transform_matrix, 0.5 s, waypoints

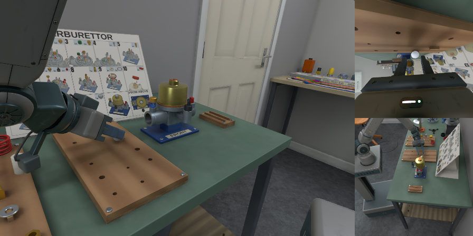R 568 -53 38, 6 -83 -55, 100 7 0, 38. Camera 236 237 243, 46 -81 -36, -85 -52 7
matrix: -0.042 0.997 0.058 0.568 0.552 0.071 -0.831 -0.053 -0.833 -0.003 -0.553 0.038; gripper: 0.038

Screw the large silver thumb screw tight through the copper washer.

matrix: -0.064 0.992 0.107 0.569 0.529 0.124 -0.840 -0.054 -0.846 0.003 -0.533 0.032
